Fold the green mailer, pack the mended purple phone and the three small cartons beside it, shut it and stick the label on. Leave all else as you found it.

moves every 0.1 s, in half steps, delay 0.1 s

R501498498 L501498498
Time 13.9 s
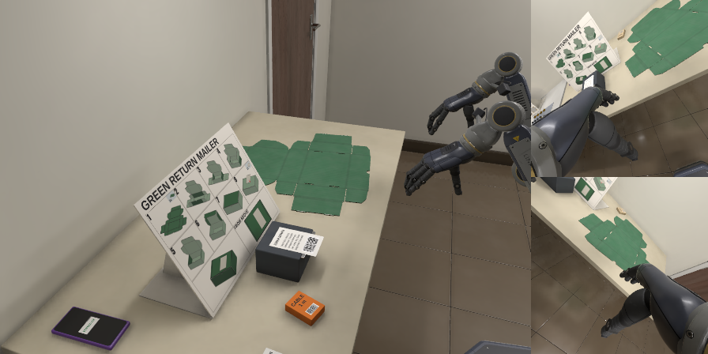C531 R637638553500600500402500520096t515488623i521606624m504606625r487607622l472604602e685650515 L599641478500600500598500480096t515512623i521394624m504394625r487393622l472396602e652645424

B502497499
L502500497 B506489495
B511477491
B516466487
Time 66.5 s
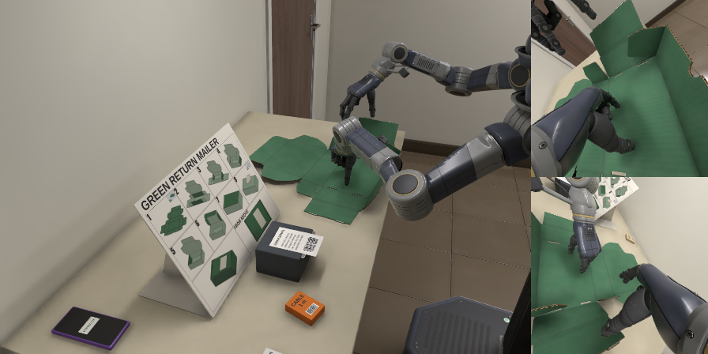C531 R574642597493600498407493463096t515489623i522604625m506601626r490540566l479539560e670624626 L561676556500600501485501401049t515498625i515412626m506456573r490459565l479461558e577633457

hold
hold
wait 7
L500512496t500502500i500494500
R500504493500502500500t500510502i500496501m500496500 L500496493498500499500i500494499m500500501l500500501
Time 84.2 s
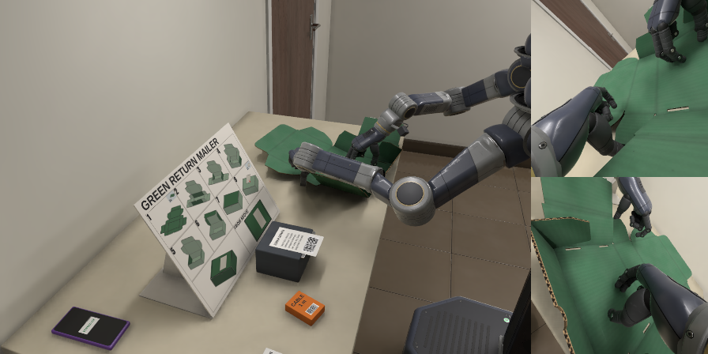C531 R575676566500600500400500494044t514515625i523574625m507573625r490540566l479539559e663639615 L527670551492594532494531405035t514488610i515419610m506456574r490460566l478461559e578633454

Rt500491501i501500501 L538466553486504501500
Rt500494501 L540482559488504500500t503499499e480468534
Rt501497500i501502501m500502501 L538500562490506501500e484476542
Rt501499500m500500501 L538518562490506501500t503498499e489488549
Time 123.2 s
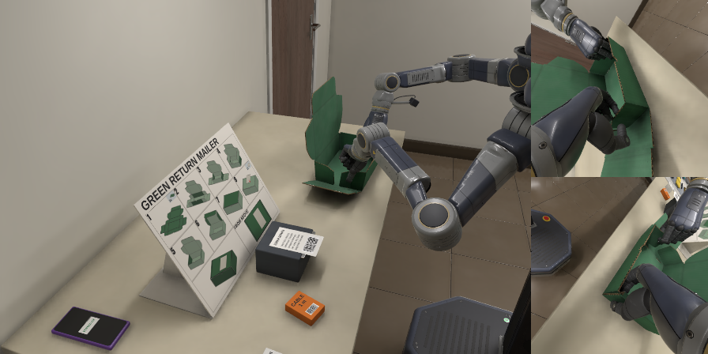C531 R590673589500598522463520409006t516532624i522553622m506555623r490543555l478541551e669613629 L558669538464593511472500404009t517472606i518439608m506457574r490460566l479461560e587638436

Lt500496500i501505500
Lt500496500i501505500
Lt500496500i501505500
Lt500496500i500505500
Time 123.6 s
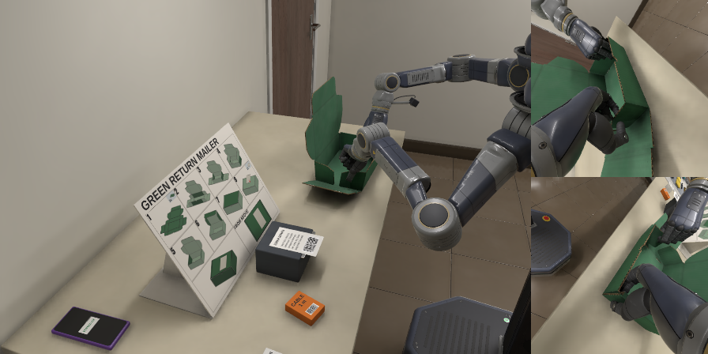C531 R590673589500598522463520409007t516532624i523553622m506555623r490543555l478541551e669613629 L558669538464593511472500404001t517467606i519445608m506457574r490460566l479461560e587638436

Lt500496500
Lt500497500i500500499
Lt500497500i500500499
Lt501499499i501503498l500500499
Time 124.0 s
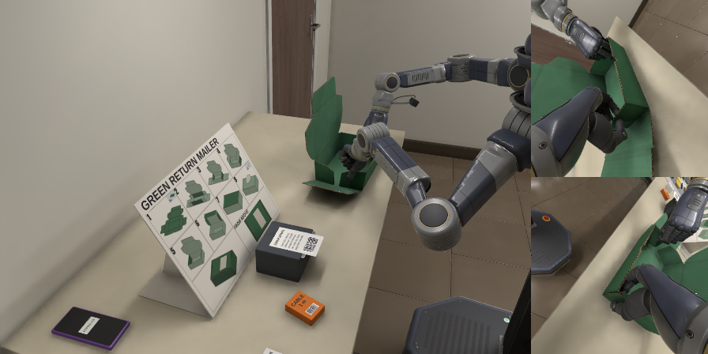C531 R590673589499598522463520409007t516532624i523553622m506555623r490543555l478541551e669613629 L558669538464593511472500404000t517463607i519447608m506457574r490460566l479461560e587638436

Lt501497497i501507497m500500497r500500497l500500497
Lt501495496i502508496
Li501507496m500500497r500500497l501500497
Lt500494497i501507496m500500497r500500497l501499498
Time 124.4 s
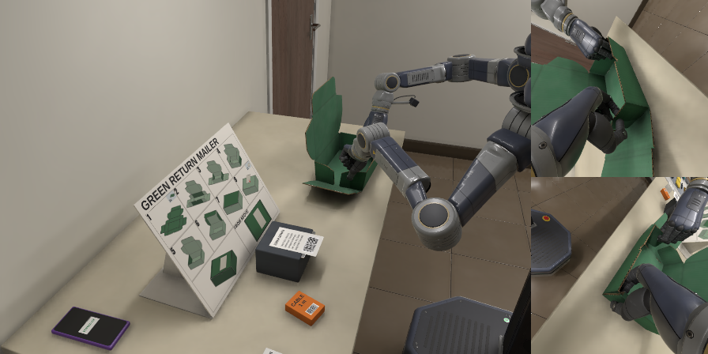C531 R590673589499598522463520409007t516532624i523553622m506555623r490543555l478541551e669613629 L558669538464593511472500404000t518463606i521449608m506456571r490460563l479461557e587638437

Lm500500497r500500497l501499498
Lm500500497r500500497l500500498
Lt500491496i500510494m500500497r500500497l500500498
Lt501485491i501515489m500500497r500499498l500500498
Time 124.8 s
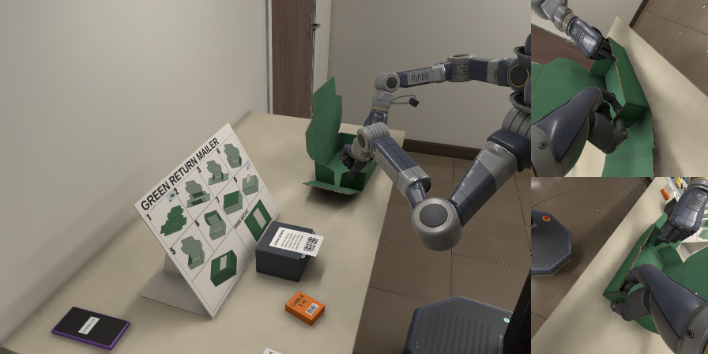C531 R590673589500598522463520409007t516532624i523553622m506555623r490543555l478541551e669613629 L558668538464593511472501404000t519463606i522448608m506456568r490460560l479460554e587638436

L500500500t502479486i503520483m500500497r500499498l500499498
L499502506499508502500
L499502513499516502500t503478486m500499498r499499498l500499499
L499506513500516500500l500499499
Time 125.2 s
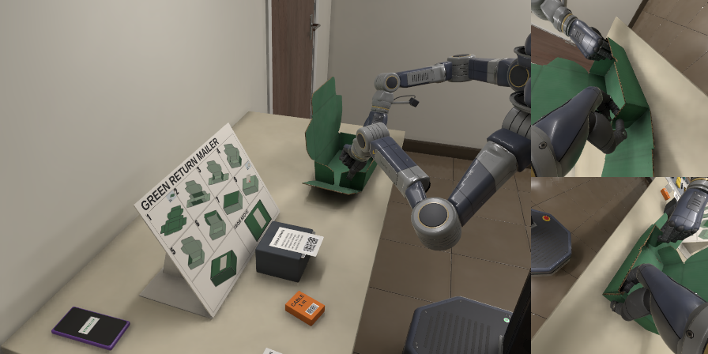C531 R590673589500598522463520409007t516532624i523553622m506555623r489543555l478541551e669613629 L558669539464593511470500405000t518463606i519449608m507456565r491459558l479459552e586637437

L499512513500512500500l500499499
Rt498509498i500498500 L497516512500510500500i505520484m500499499r500499499
L496518511498508499500
L496518507498504499500
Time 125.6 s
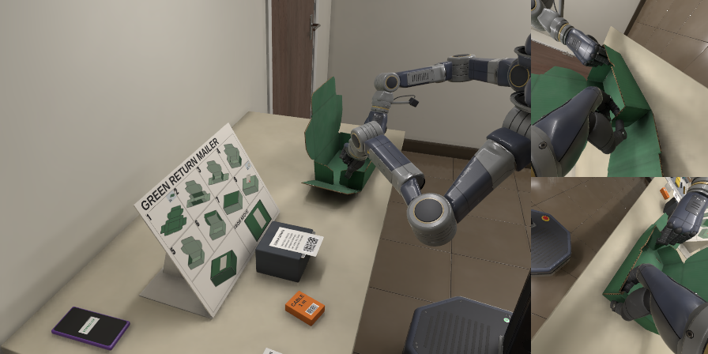C531 R590673590500598522462520410007t516533624i522553623m506555623r490543555l478541551e669613629 L558669542466593516459500409000t517463606i519449607m507455563r490458556l478458551e584637440

Rt497510497i500496499m500499500
hold
hold
R501504503t498520493i498489495m500495498r500499502l500500501
R498504503t500532486i497484492m499490495
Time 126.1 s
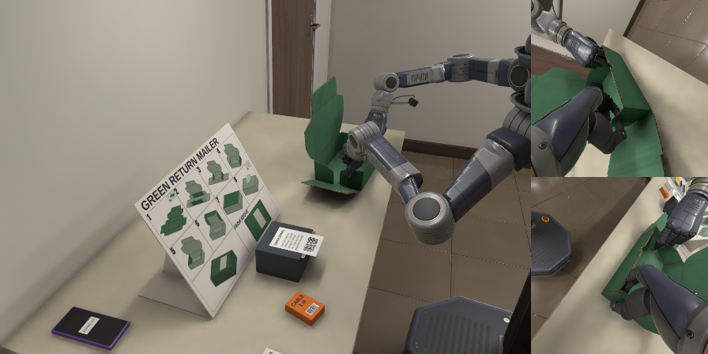C531 R590673590501598522461520410006t517533625i523554624m506554623r490543555l478541551e668613629 L558670543466593516458500409000t517463606i519449607m507455563r490458556l478458551e584637441

Rt501536483i496481490m499488494r500499501
Rt500537482i496481489r500500501l501500500
R500504504
Ri496481490
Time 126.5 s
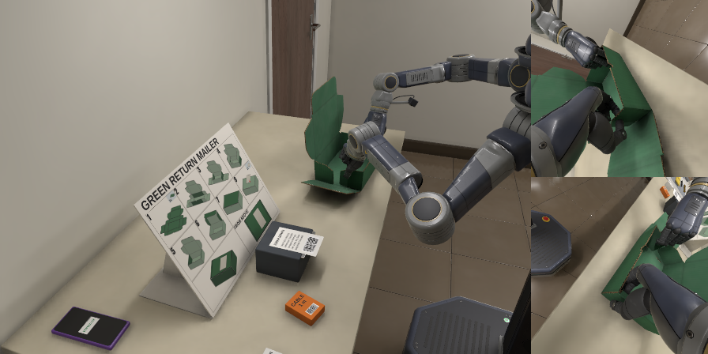C531 R590673590501598522462520410003t517534624i523552623m504551622r490543555l478541551e668613629 L558670543466593516458500409000t517463606i519449607m507455563r490458556l478458551e584637441

hold
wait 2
R500514504t498531487i498486493m501493496
R500520504t497527489i498488494m501495497
R500520504t501528489i500493497m501496498
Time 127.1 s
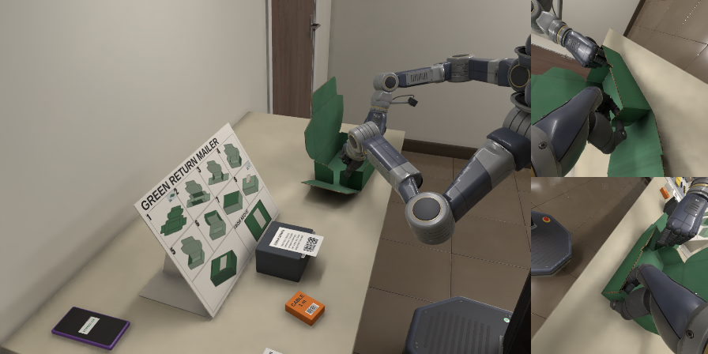C531 R590673590501598521462520410003t517533624i522552623m504551622r490544555l478542551e668613629 L558670543466593516458500409000t517463606i519449607m507455563r490458556l478458551e584637441

Rt501526490i501494498m501497499
R500520504t501524491i501495498m500498499
Rt500523492i499495499
Rt499522492i499496498m500499499
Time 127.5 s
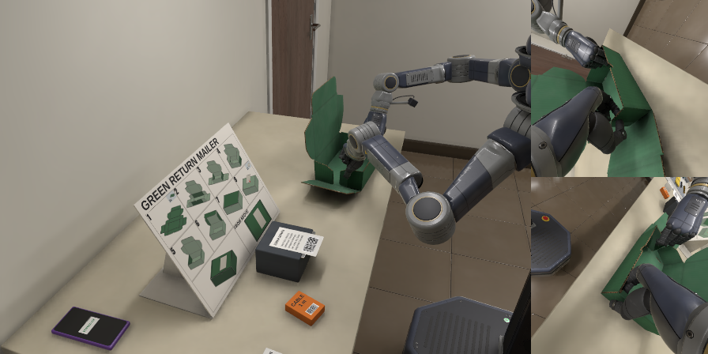C531 R590673590500598522462520410004t518533625i523553623m506551622r490544555l478542551e668614629 L558670543466593516458500409000t517463606i519449607m507455563r490458556l478458551e584637441

Rt499521493i499496499m500499500
R501522503t499520493
R501526503
R501532503
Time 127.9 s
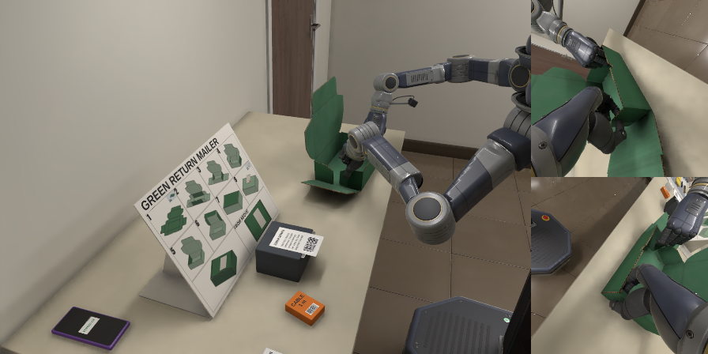C531 R589674590500598522462520410004t518533625i522553624m506551622r490544555l478542551e668614629 L558670543466593516458500409000t517463606i519449607m507455563r490458556l478458551e584637441

R502532504
Ri500497499
hold
hold
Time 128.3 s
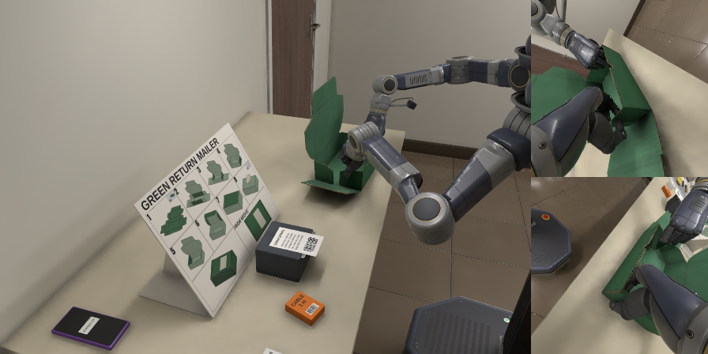C531 R589675590500598522462520410004t518532625i523552624m506551622r490544556l478541551e668615629 L558670543466593516458500409000t517463606i519449607m507455563r490458556l478458551e584637441

R505506503t499523492i499496498m500499499r500499500 Lt505478485i505519485r500499500
R505494503497500501500t500525491i499495498m500498499e507494504
R501490505488504505500i499494497m500497498
R498486508478510510500
R496484507472514511500m500497499
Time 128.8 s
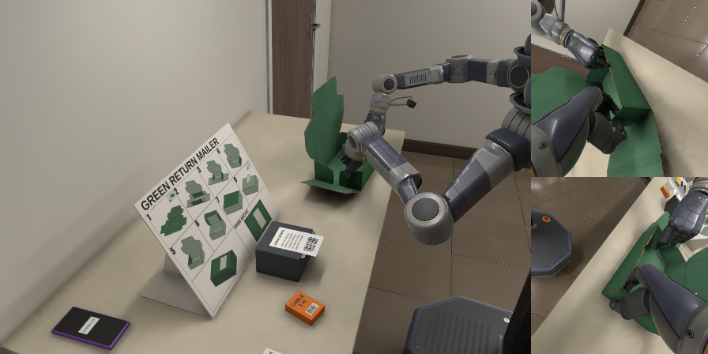C531 R589675590501598520462518409005t518532625i523553624m506551622r490545557l478541551e669614629 L558670543466593516458500409000t517463606i519449607m507455563r490457556l478458551e584637441

R495484509472516509500t500528490i500498500m500499500r500499499
R498488508480512507500t501530489i500500501r500499499
R499492506i500502501
Rt503533488r500498499
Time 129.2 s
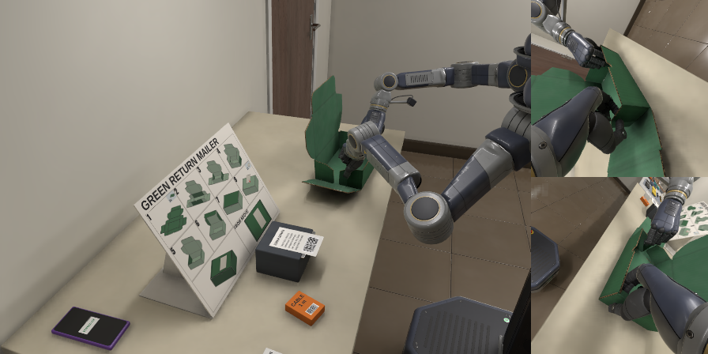C531 R588673591497600506455504411009t516526626i522550623m506549621r490546559l478541551e674619629 L558670544466593516458501409000t517463606i519449608m507455563r490457556l478458551e584637441

hold
Ri499496498
Rr500499499
Rt503532489i500497499m500501500
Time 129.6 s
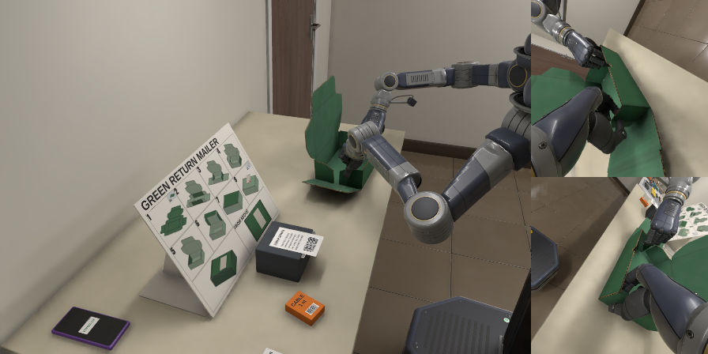C531 R588673591496600506455504411008t516526626i522549622m506550621r490546560l478541551e674619629 L558670544466593516458500409000t517463606i519449608m507455563r490457556l478458551e584637441

R500500504t503531489i500499500
R501506503t503530490i501500500m500499500
R499510502m500499500
R499512502t503529490r500498499
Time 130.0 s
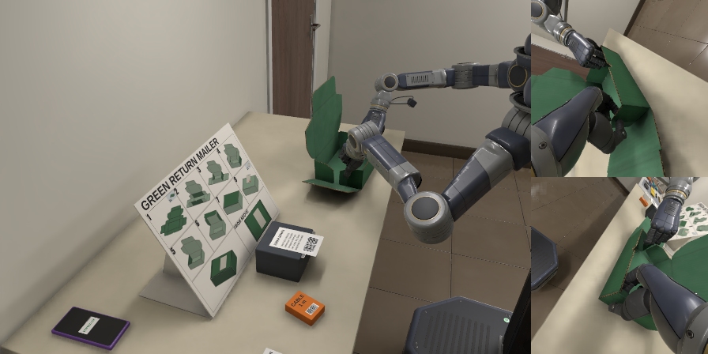C531 R588674591496600506455503411008t516527626i523550623m506550622r489547560l478541551e674620629 L558670544466593516458500409000t517462606i519449608m507455563r490457556l478458551e584637441

Ri499500500m500501500
R501512503
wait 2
R501516503t500528491i500499499
R501522503
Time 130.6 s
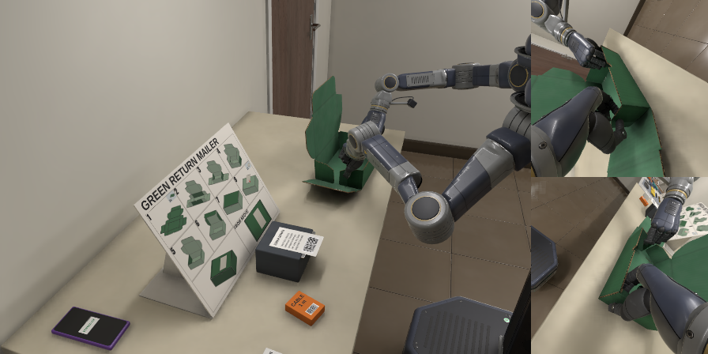C531 R588674591495600506455503411009t517527626i522550623m506551622r489546560l478542551e674620629 L558670544466593516458500409000t517462606i519449608m507455563r490457556l478458551e584637441

R501522503
Re507512497
hold
hold
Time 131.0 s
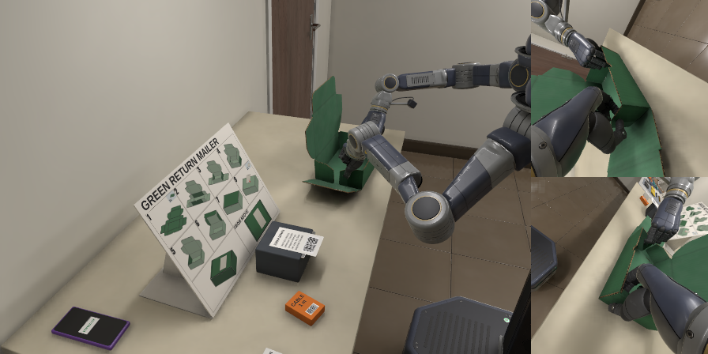C531 R588674591495600507455504411009t517527626i522550622m506551622r489546560l478542550e674619629 L558670544466593516458500409000t517462606i519449608m507455563r490457556l478458551e584637441

hold
R500524500495504497500t500526492
R500528500499504495500t500524493i500501501m500501501
R499530497501504494500t500523493l500500501
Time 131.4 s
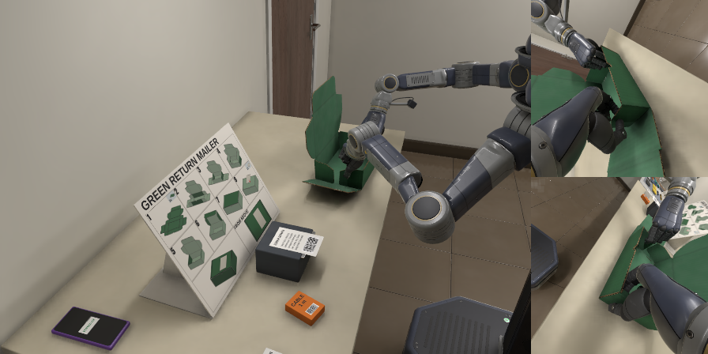C531 R588675591497600509454507411009t517527626i522550622m506551622r489546559l478542550e673619629 L558670544466593516458500409000t517462606i519449608m507455563r490457556l478458551e584637441

R499532497501504494500t500522494i500501501m500502501
Rt500521494r500499499
Rr500499499
Ri501501500
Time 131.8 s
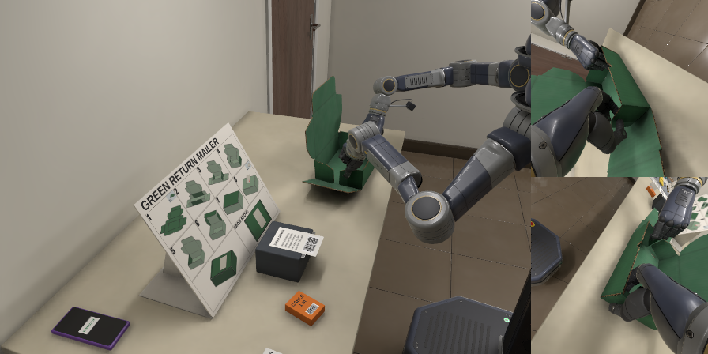C531 R588677591499599513454511412010t516527626i522551623m506553623r489545559l478543550e671618629 L558670544466593516458500409000t517462606i519449608m507455563r490457556l478458551e584637441

R501518498r500499499
Rt501521495
hold
Ri500502501
hold
R501514498496502500500t501525493i500500501m500499500r500498499
R501502498t503537486i499495498m500493496l501499502
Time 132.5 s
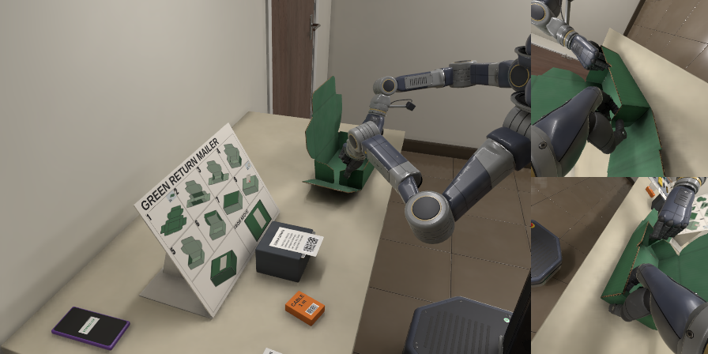C531 R588677591500599512454511412010t515526626i522550622m506553623r489545558l478543550e671618629 L558670544466593516458500409000t517462606i519449608m507455563r490457556l478458551e584637441

R500488500t505547478i498489495m499488493
R502480504493502503500t505547477l501499501
R504476509493502508500m500494497r500499499l500499500
R504476516495502509500i498493496m502495497
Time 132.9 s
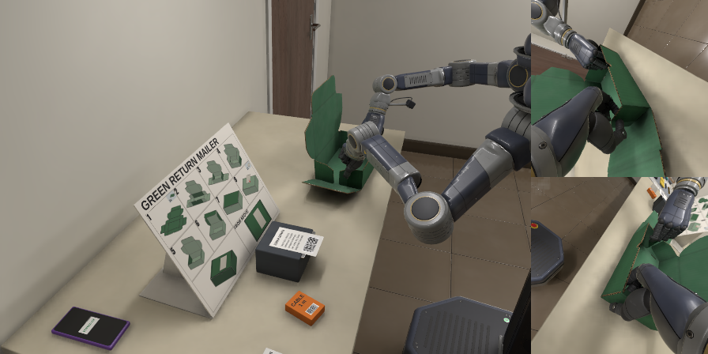C531 R589675591500599513456511411003t515528626i522547621m503547620r489545559l479543552e671617629 L558670543466593516458501409000t517462606i519449608m507455563r490457556l478458551e584637441

R504478521492502509500e522498506
R503484518r500499499e520502505
R502490513491508507500i499492495l500499499
R499492506m499496497
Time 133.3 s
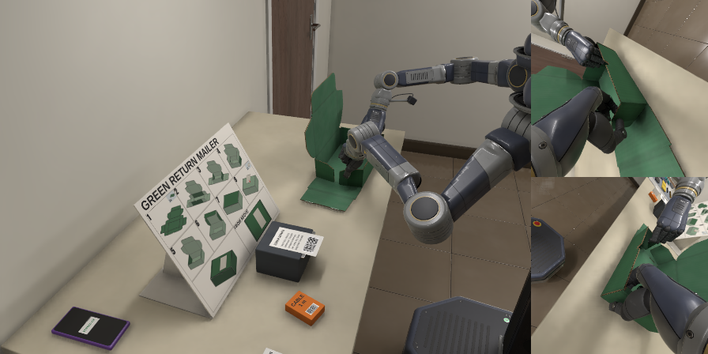C531 R589673593498599514458512410003t516529625i521547622m506547620r489546560l478543552e672615630 L558670544466593516458501409000t518462606i519448608m507455563r490457556l478458551e584637441

hold
Ri497492496
Rm500495497
hold
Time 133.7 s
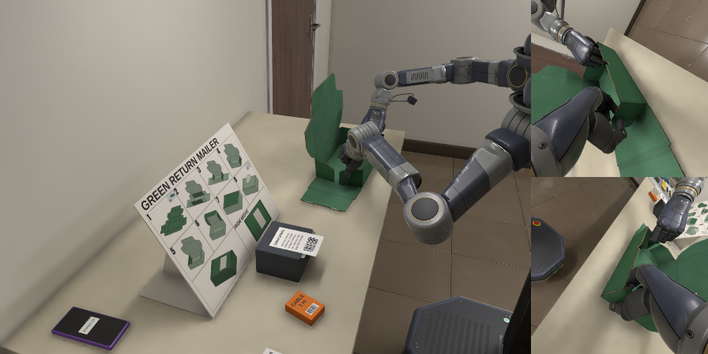C531 R589673593498599514458512410003t516529625i522547621m505547620r489546560l478544552e673615630 L558670544466593516459501409000t518462606i519448608m507455563r490457556l478458551e584637441

Rt503545477
hold
R499500506
R499508506
R498512503
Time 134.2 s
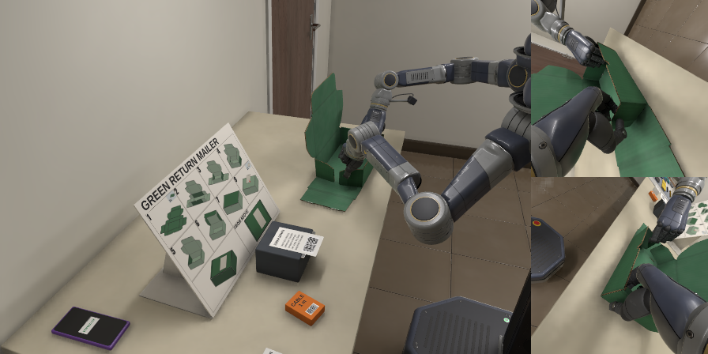C531 R589674594498599514458512410003t516529625i521548622m506547620r489546560l478544552e673616630 L558670544466593516459501409000t518462606i519448608m507455563r490457556l478458551e584637441

R498512503t503544478
R499506502
Rt502544478
hold
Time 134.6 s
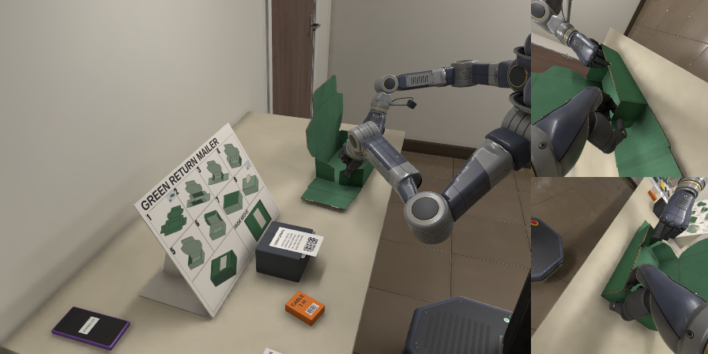C531 R589676594497599512457510410003t516530625i522548622m506548620r489546559l478543552e674618629 L558670544466593516459501409000t518462606i519448608m507455563r490457556l478458551e584637441

hold
R496502502t501539482i499493496m499497498
R496508502t500535485i499495497m499498499
Rt500533487i500497498m500500501
Rt499531488i500498499m500501501
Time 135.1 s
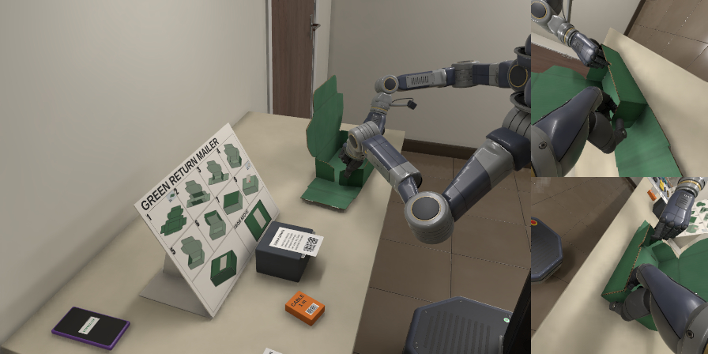C531 R589676594497599512456510411004t516530625i522548621m506548621r489546559l478543552e674619629 L558670544466593516459501409000t518462606i519448608m507455563r490457556l478458551e584637441

Rt499529489i500498500
Rt498528490i499499500
Rt498527490
hold
R500500500500500500500t498526491
hold
Rl501499499
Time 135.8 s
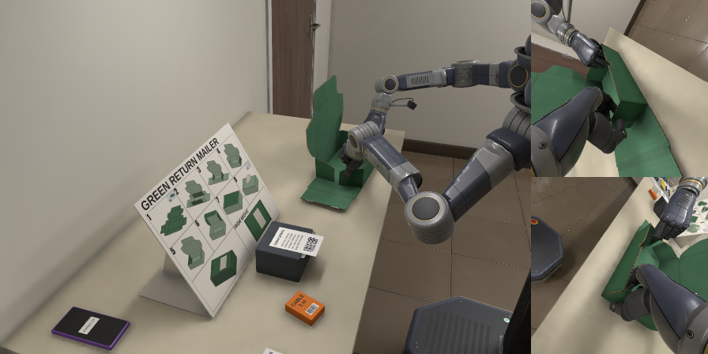C531 R589677594498599515458513410004t516531625i522550622m505550621r489546559l478543552e673618629 L558670544466593516459501409000t518462606i519448608m507455563r490457556l478458551e584637441

Rt497525492i500497499r500499499
R501498498500500500500
hold
hold
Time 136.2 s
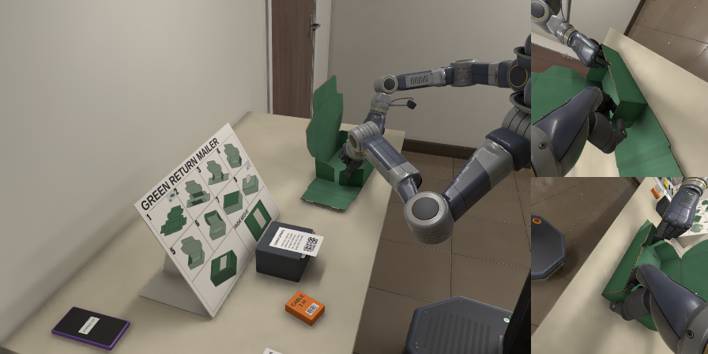C531 R590676594499599516459514410004t516531625i522550623m505550621r489546559l478543551e672617629 L558670544466593516459500409000t518462606i519448608m507455563r490457556l478458551e584637441

Rt497524491i499496498
Rt497523492
Rt498511497i500498499m500499500 L501510498
Rt500499500i501500500m500501500r500500501 L500510504
Rt500498500i500502500m500502500r500501500 L499510506
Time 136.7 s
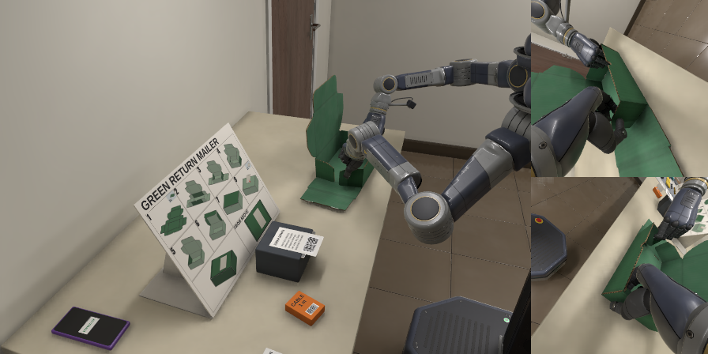C531 R590676594499599516458514410005t516531625i522550623m505550621r489545559l478542551e672617629 L558670544466593516459500409000t518462606i519448608m507455563r490457556l478458551e584637441

Rt500498499i500503500m500503500r500501500
Rt500498499i500504500m500504500r500500499
Rt499498499i501508501m500507501r500499501l500499502
Rt499500499i501511502m500508502r500496504l501497503
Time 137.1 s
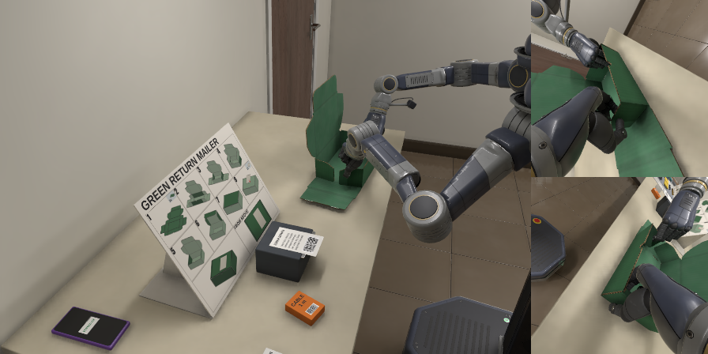C531 R589676594498599515458513410012t516527625i522554623m505553621r489546559l478542551e673617629 L558670545466593516458500409000t518462606i519448608m507455563r490457556l478458551e583637442

Rt499502500i501511503m501508503r501495506l500499504
Rt500503500i501510503r501495506l500499503
Rt500504500i501509502m501503502r500498504
R501500505496502502500r500498504l500500502
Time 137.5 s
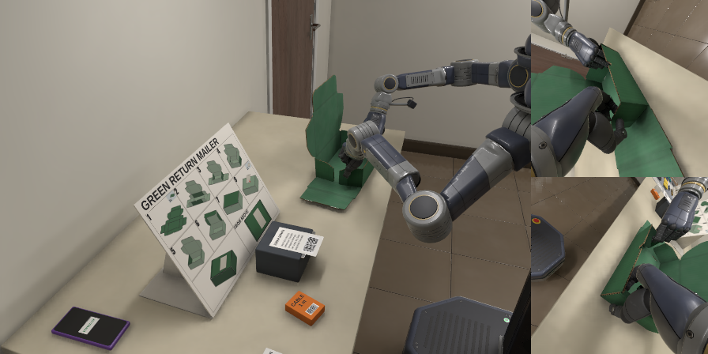C531 R589676593498599515458512410022t515526625i523563625m506563624r490541564l478540555e673617629 L558670545466593516458500409000t518462606i519448608m507455563r490457556l478458551e583637442

R499492509491506504500t499504499i501508501r500498504l500500502 L501510498
R499482513490506506500t499505499i501505501
R503472514492504505500i500497500r501497502l500500502
R506474513t500506499i500489500m500495500r500498498l501499502
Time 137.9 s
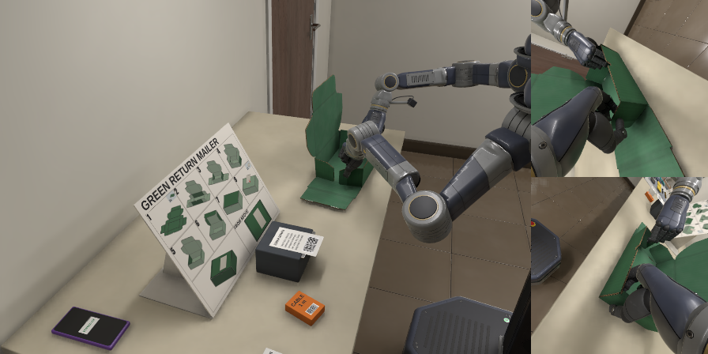C531 R589673594495599510456507411028t515525625i524571626m507564625r490542569l478540557e675618630 L558670545466593516458501409000t518462606i519448608m507455563r490457556l478458551e583637442

R505490512497504501500t501512498i499493499m500496499r500498497
R504500509t502529491i498491496m499490495r500499496l501500499
Rt504541483i497487494m499486492r500499496l501500497
Rt505544479i498486494m499485492r500499496
